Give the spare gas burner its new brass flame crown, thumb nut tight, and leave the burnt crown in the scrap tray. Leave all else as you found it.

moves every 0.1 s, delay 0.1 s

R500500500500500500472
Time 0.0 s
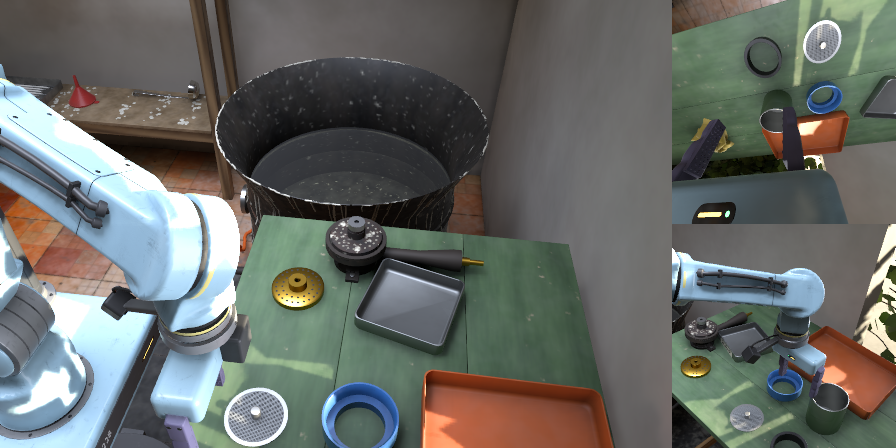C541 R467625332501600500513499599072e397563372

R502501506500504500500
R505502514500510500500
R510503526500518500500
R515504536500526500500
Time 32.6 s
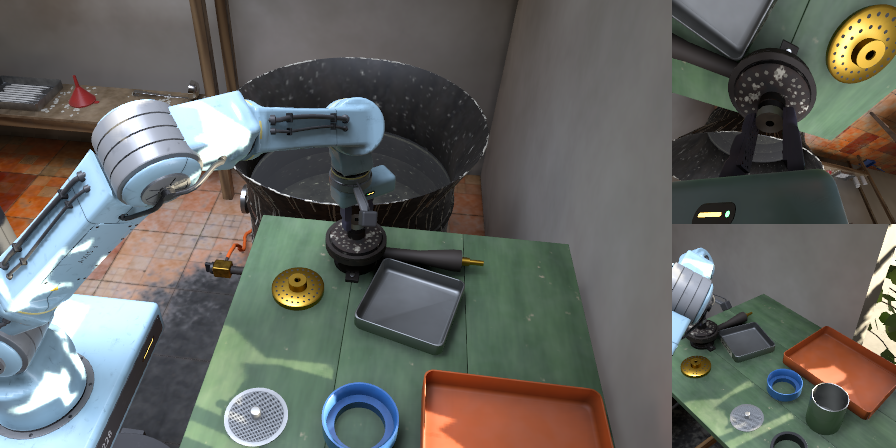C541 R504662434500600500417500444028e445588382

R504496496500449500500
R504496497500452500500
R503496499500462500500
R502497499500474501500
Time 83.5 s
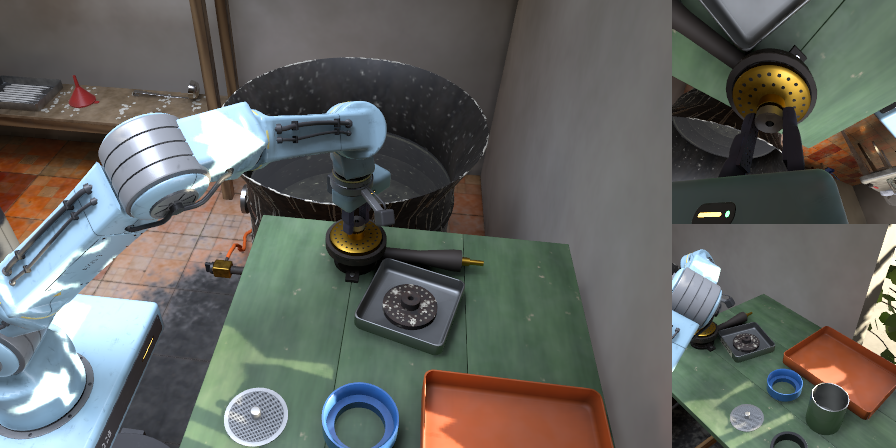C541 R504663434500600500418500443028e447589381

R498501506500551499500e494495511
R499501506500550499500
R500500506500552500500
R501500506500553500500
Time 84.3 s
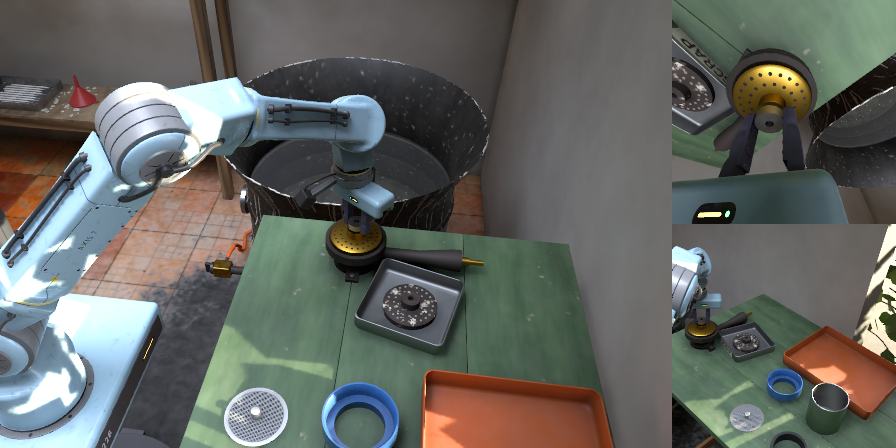C541 R505663439500600500435500576028e443587391

R505501502500555500500e499501511
R505501501499556500500e499502510
R505501499499556500500
R505501498500556500500
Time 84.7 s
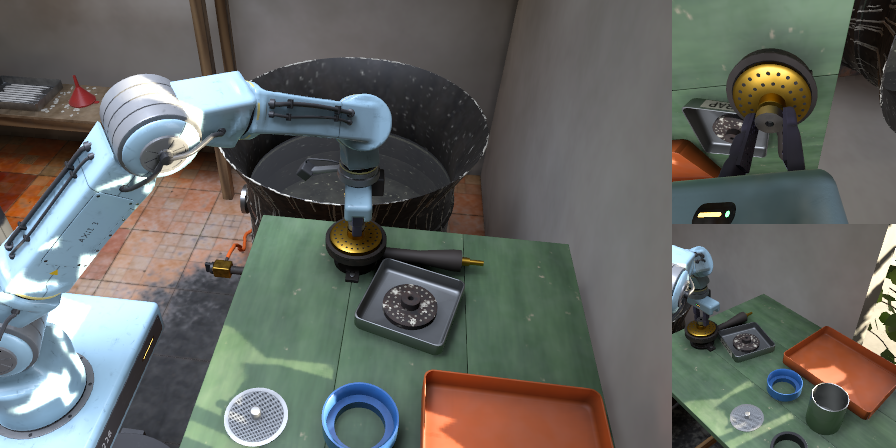C541 R508663439500600500513500599028e443588396

R504501497500556500500
R503501496500556500500
R502501495500556500500
R501501495500556500500
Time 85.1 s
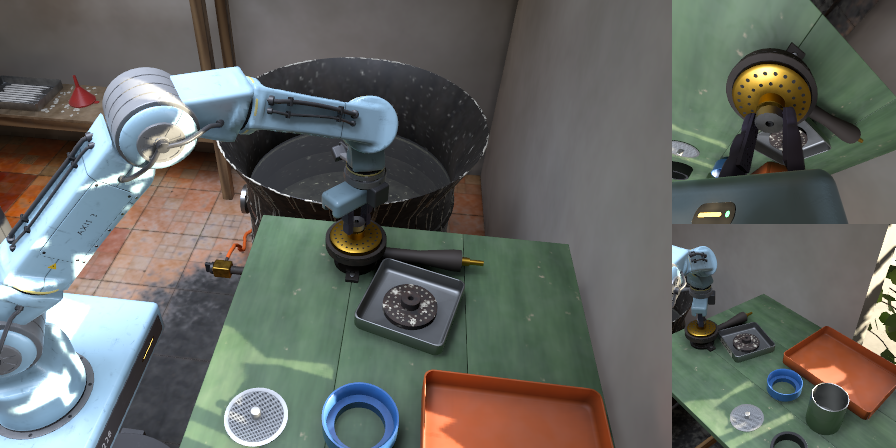C541 R510663437500600500588500547028e441588403

R500500495500555499500
R498500495500555499500
R497500495500555499500
R496500496500556499500
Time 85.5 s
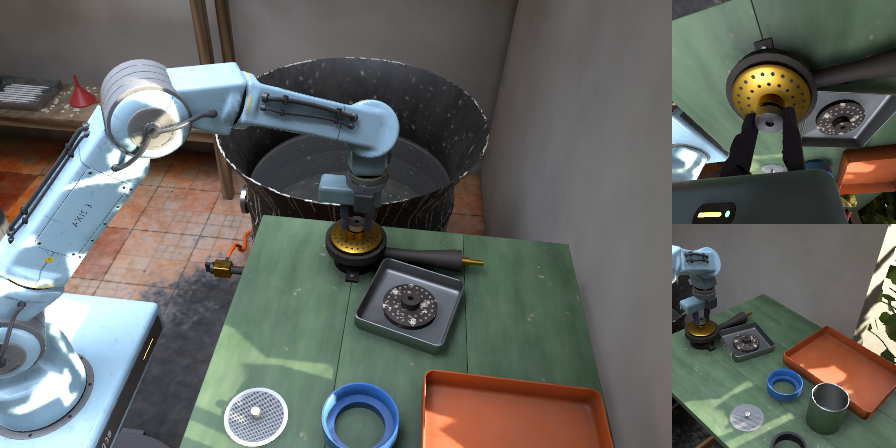C541 R511663435500600500597500475028e439587406

R495500496500555499500e492497509
R495500498499549500500e492497508
R495500499499543500500
R496500500499535499500
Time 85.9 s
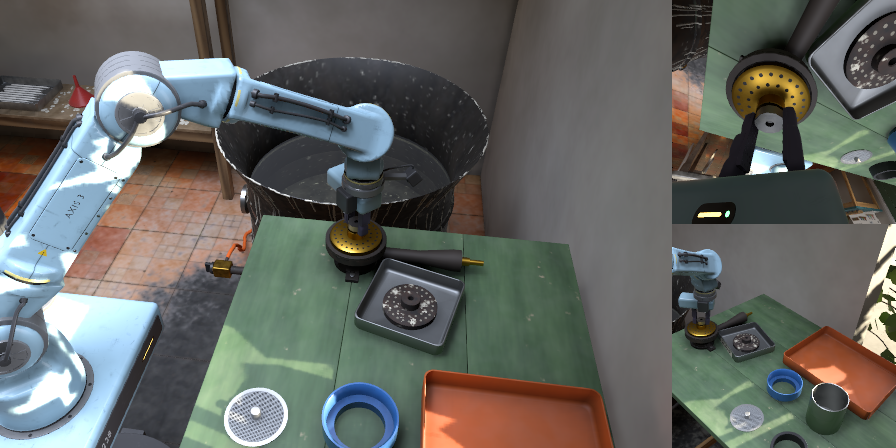C541 R509663433500600500549500413028e435586410

R496500500499528499500
R497500500500522500500e493502513
R497500501500517500500
R499500501500510500500e496502510
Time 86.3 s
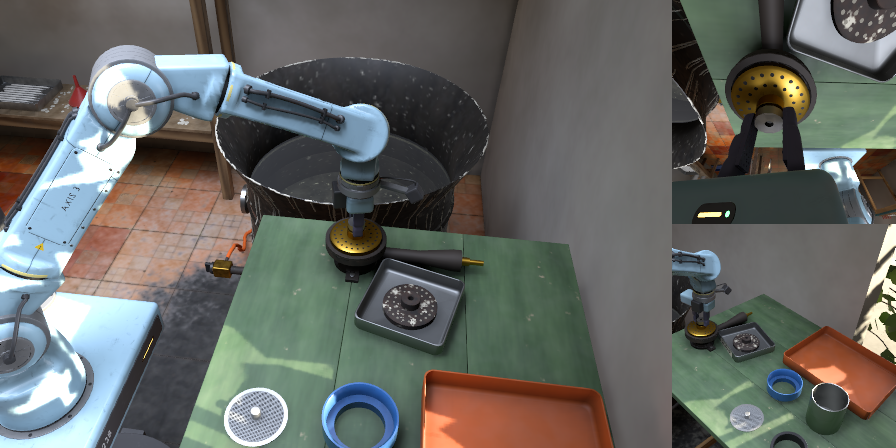C541 R507663432500600500508500400029e433586415

R499500501
hold
hold
R500500501500500500515
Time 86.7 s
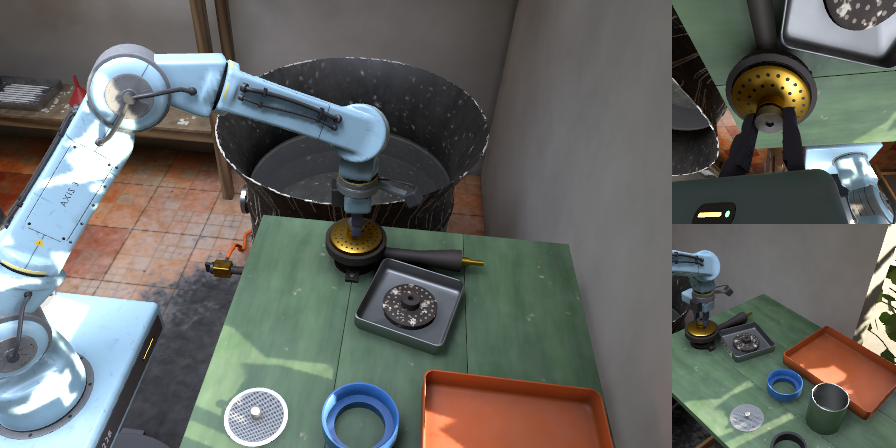C541 R507663433500600500500500400028e432586417

hold
hold
hold
hold
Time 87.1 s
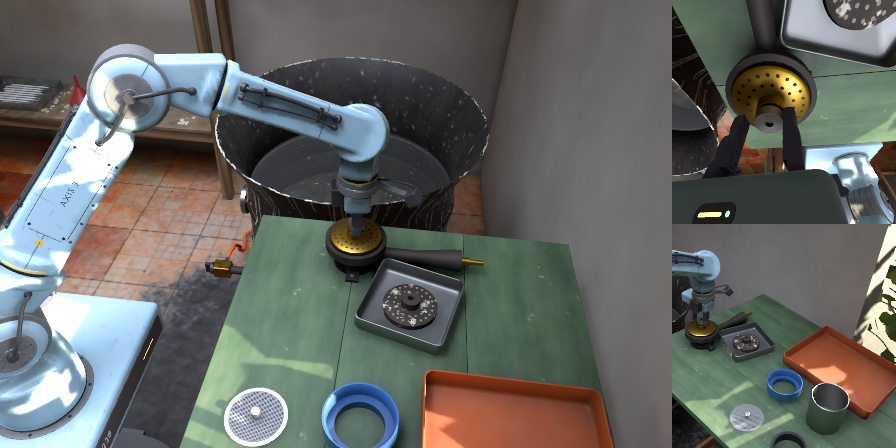C541 R507663433500600500499500400044e432586417

hold
R500496500
R500488498e495498503
R500480497500497500528e493497503
R500476498500492500500
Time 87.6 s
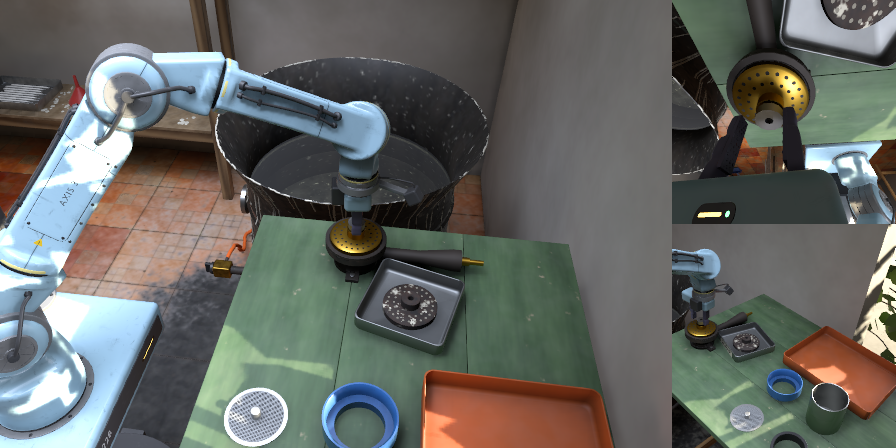C541 R507661432500600500499500400044e431586418

R500474498500487500500
R497474498500484500500
R492476496500483500500
R489477494500482500500
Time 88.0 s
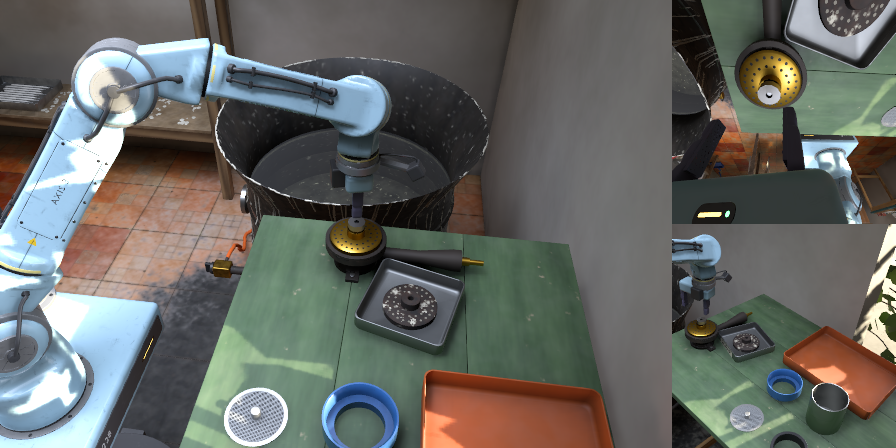C541 R506650431500600500517500401072e428583415

R486480493499483500500
R485483494499485501500
R486487495500488501500
R491490496500491500500
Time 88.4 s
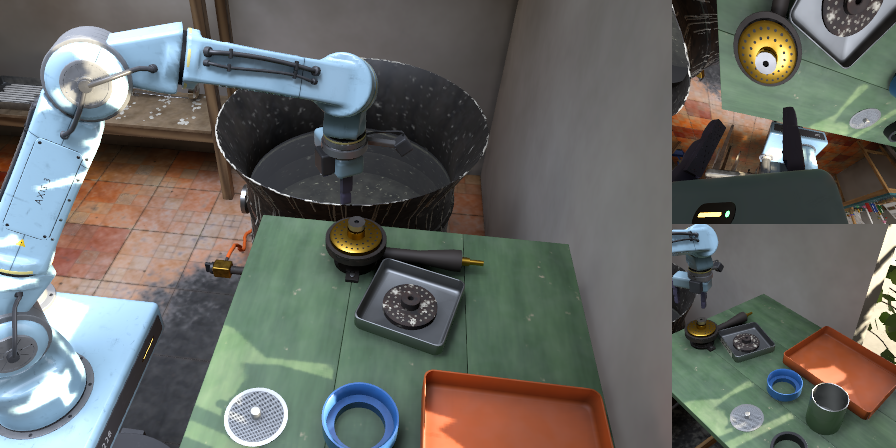C541 R500641429500600500541500409072e422577410

R494494497500494500500
hold
hold
hold
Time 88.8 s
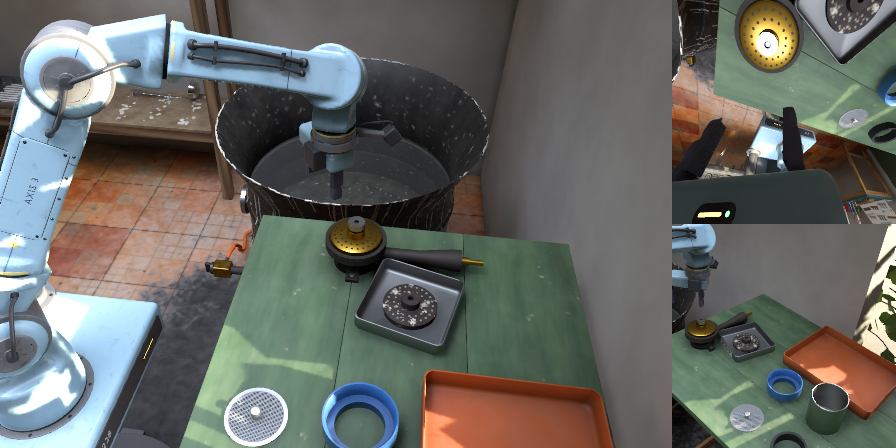C541 R497638427500600500550500413072e419575408

hold
hold
hold
hold
